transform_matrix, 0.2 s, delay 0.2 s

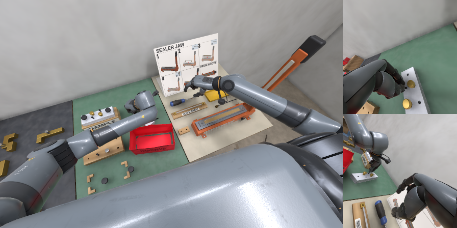R 509 -244 177, 27 28 -92, 63 67 39, 24, tips 16 19 123, 26 73 125, 6 44 75, -13 40 67. L 544 63 62, -4 3 -100, -71 -70 0, 0, tips 17 -42 123, 24 -53 124, 6 -55 124, -13 -41 60. Base. Camera 114 -19 717, 48 -14 -87, -28 -96 0
right matrix: -0.724 0.632 0.274 0.509 0.689 0.666 0.284 -0.244 -0.003 0.395 -0.919 0.177; gripper: 0.024; thumb: 0.016 0.019 0.123; index: 0.026 0.073 0.125; middle: 0.006 0.044 0.075; ring: -0.013 0.040 0.067
left matrix: 0.699 -0.714 -0.037 0.544 -0.713 -0.700 0.031 0.063 -0.048 0.004 -0.999 0.062; gripper: 0.000; thumb: 0.017 -0.042 0.123; index: 0.024 -0.053 0.124; middle: 0.006 -0.055 0.124; ring: -0.013 -0.041 0.060
base: 0.000 0.000 0.000

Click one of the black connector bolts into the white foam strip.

right matrix: -0.724 0.632 0.274 0.509 0.689 0.666 0.284 -0.243 -0.003 0.395 -0.919 0.177; gripper: 0.023; thumb: 0.016 0.019 0.124; index: 0.026 0.074 0.125
left matrix: 0.699 -0.714 -0.037 0.544 -0.713 -0.700 0.031 0.063 -0.048 0.004 -0.999 0.054; thumb: 0.017 -0.043 0.122; index: 0.024 -0.052 0.124; middle: 0.006 -0.053 0.123
